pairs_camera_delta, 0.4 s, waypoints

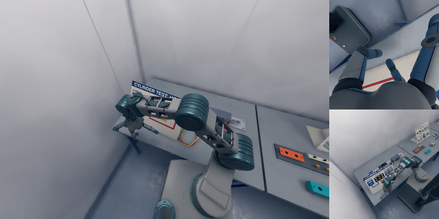R -170 133 695, -1 59 81, 15 -80 59, 20, tips 0 -19 157, 124 0 138, 0 20 157, -124 0 138. Base. Camera 1545, 0 -60 -80

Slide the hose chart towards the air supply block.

position x=-1 y=-43 z=-61 rotation rx=-0.2 ry=+0.2 rz=-0.1 grip=-1 thumb thumb_x=+0 thumb_y=+1 thumb_z=+0 index index_x=+0 index_y=+0 index_z=+0 middle middle_x=+0 middle_y=+0 middle_z=+0 ring ring_x=+0 ring_y=+0 ring_z=+0
